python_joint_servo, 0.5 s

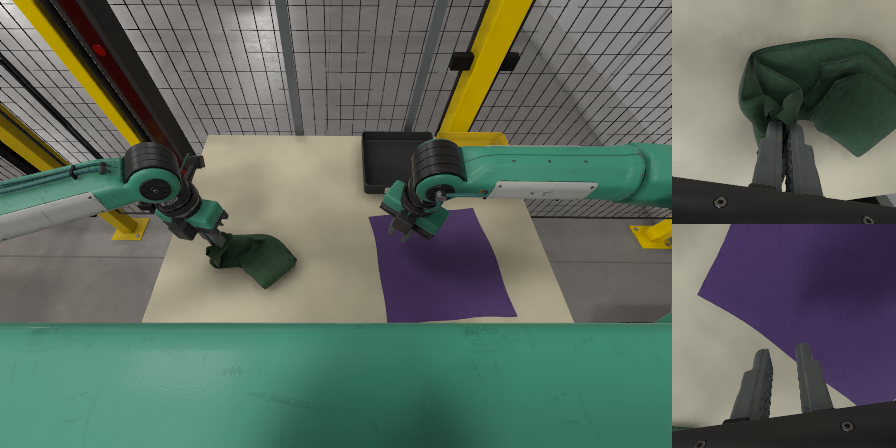R joints 76 45 -93 130 -109 82 -56, 421 -135 914, 6 7 -100, -61 -79 -9, 20. L joints 62 65 -79 130 76 -81 50, 408 257 903, -3 -11 -99, -25 -96 12, 4. Torso joints 663. Base. Head 0 58. Camera 123 1 1439, 52 0 -85, 0 -100 0
right.servo_j([1.331, 0.780, -1.630, 2.265, -1.904, 1.428, -0.982])
right.gripper.move(0.020)
left.servo_j([1.089, 1.140, -1.381, 2.275, 1.335, -1.419, 0.867])
left.gripper.move(0.004)
torso.move(0.663)
base.move(0.000, 0.000, 0.000)
head.move(0.001, 1.021)

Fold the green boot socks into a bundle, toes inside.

right.servo_j([1.331, 0.780, -1.630, 2.267, -1.905, 1.428, -0.980])
left.servo_j([1.085, 0.877, -1.479, 2.282, 1.214, -1.483, 0.974])
left.gripper.move(0.006)
